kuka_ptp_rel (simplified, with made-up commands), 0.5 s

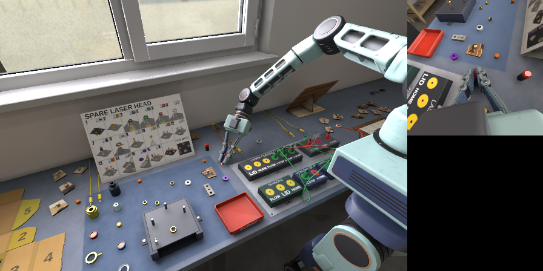R joints 19 80 42 87 -6 43 -114, 445 269 20, -35 61 -71, 87 50 0, 10. Torso joints 454. Base. Camera -118 592 587, 76 -32 -57, -41 -91 -4

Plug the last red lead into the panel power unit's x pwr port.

PTP_REL {A1 0.25, A2 -0.01, A3 0.04, A4 -0.15, A5 -0.02, A6 0.34, A7 -0.16}
GRIP(25.0)
